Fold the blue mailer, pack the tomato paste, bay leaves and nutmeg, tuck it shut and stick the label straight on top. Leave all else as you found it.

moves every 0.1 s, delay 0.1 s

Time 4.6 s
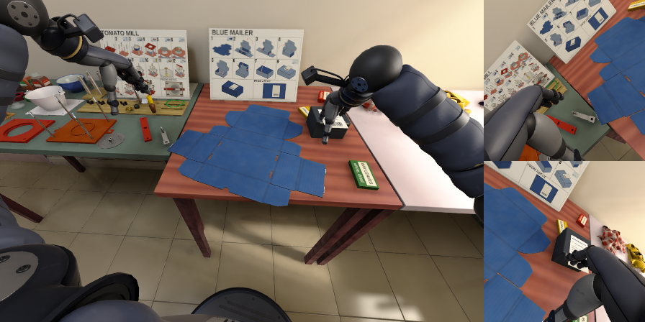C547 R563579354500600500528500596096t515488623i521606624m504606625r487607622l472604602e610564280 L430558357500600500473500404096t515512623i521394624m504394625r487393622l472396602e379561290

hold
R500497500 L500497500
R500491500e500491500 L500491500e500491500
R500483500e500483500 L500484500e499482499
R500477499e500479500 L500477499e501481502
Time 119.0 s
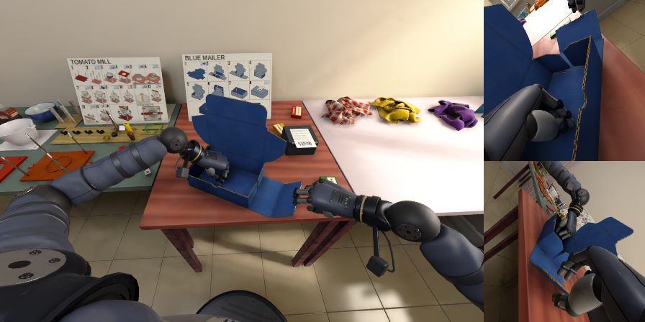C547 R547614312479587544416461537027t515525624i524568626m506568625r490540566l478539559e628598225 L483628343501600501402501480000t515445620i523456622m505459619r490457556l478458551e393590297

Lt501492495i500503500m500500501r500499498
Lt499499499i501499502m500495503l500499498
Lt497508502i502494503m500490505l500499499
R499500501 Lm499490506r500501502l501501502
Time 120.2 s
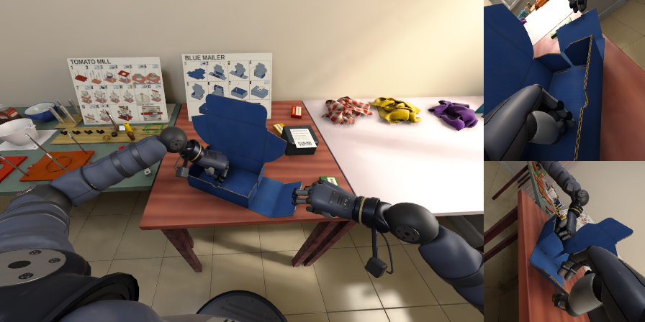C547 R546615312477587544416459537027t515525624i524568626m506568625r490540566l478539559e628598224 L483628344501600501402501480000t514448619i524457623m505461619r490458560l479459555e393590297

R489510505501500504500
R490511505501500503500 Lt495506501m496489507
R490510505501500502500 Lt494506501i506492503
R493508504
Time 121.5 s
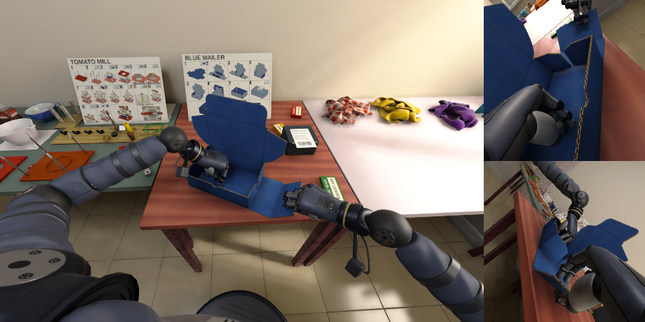C547 R540620314471584547420452536016t515531624i524562626m506562626r490540566l478539559e623604225 L483628344501600501402501480000t514449618i524457623m505462619r490458560l478459555e393590297

Rt500504500i500494500m500494500
Rt500504500i500494500m500494500
Rt500505500i500494500m500494500
Rt500505500i500495500m500494500
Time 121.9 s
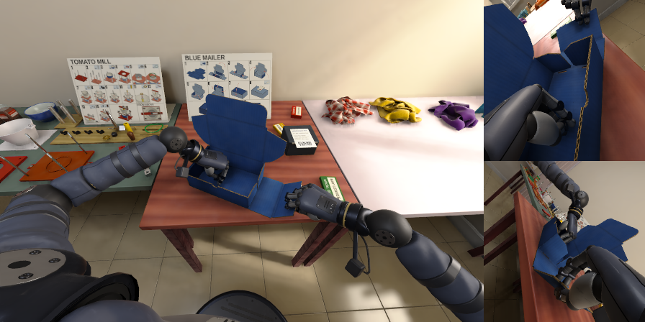C547 R540620314471584547420452536004t515536624i524555626m506555626r490540566l478539559e623604225 L483628344501600501402501480000t514449618i524457623m505462619r490458560l478459555e393590297

Rt500503499i499496499m500498499
Rt501511496i498493497m499496497r500500498l501501498
Rt502519492i497490495m499493495r500500497
Rt502521491i497489495m499492495l501500497
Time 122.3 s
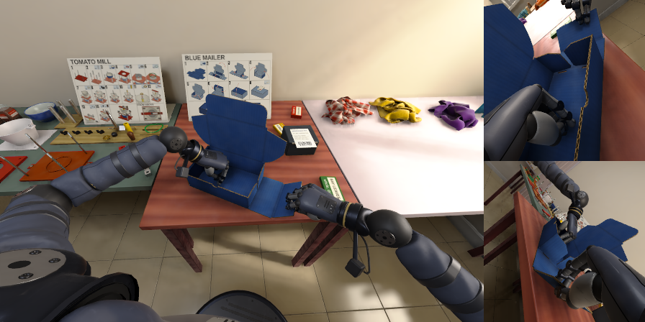C547 R540620314471584547420452536000t515537624i524553626m506552625r490540565l479539558e623604225 L483628344501600501402501480000t514449618i524457623m505462619r490458560l478459555e393590297

Rt502521492i497487495m500491496r500500497l501500497 Lm494488508
Rr500500497
Rl500500498
Rr500500497l500500498
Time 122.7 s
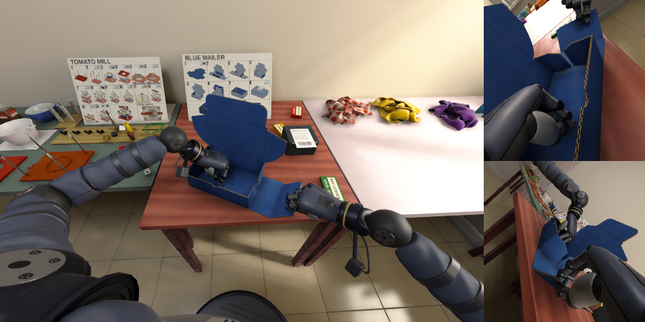C547 R540620314471583547420452536000t516538624i526552626m508551625r490540561l479539555e623604225 L483628344501600501402501480000t514449618i524457623m505463620r490458560l478459555e393590297

R497496501499500498500
R494487503498500496500t501521491m498492495r500501497l500501498 Lt494506501
R490479505497500493500
R486475507496500490500
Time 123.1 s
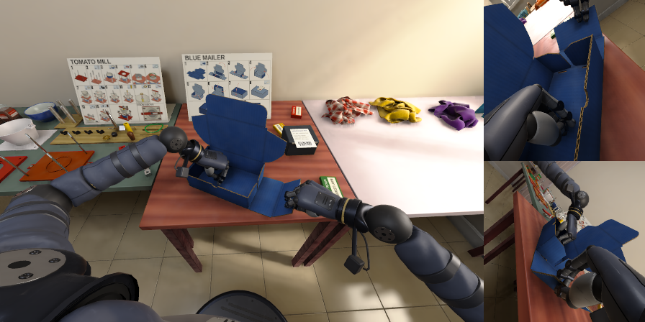C547 R538616314474585545418456536000t516538624i526552626m507551625r490540558l479540553e623605227 L483628344501600501402501480000t514449618i524457622m505463620r490458560l478459555e393590297

R482474509495500488500r500501499l500501499
R477474511493500486500
R473475513492500484500
R468478515492500482500t502519492r499501499l500501499
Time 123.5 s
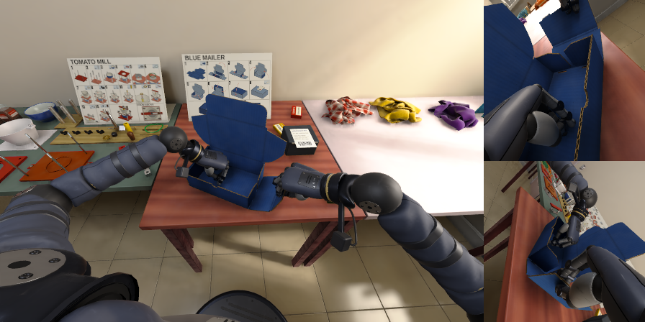C547 R530606318491592538411476539000t516539624i526552626m507552625r490541557l478541552e616604249 L483628344501600501402501480000t514449618i524457622m505463620r490458560l478459555e393590297

R464483517492500482500
R462489519492500483500
R462495518493500484500
R463500517494500486500m498489494r500501499
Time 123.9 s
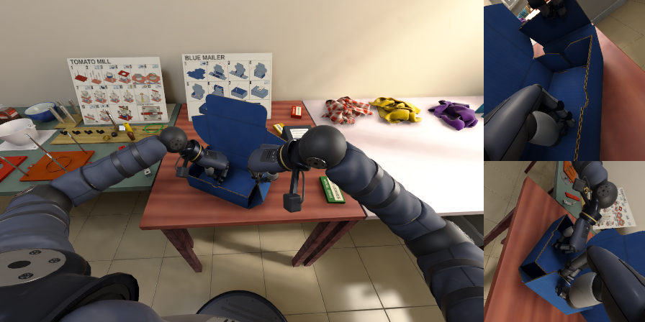C547 R516599325517595526409505541000t515540623i525551626m507553625r490542556l478542551e598592279 L483628344501600501402501480000t514449618i524457622m505463620r490458560l478459555e393590297

R472502513496500491500
R487502507499499496500
R497503503500499500500
hold
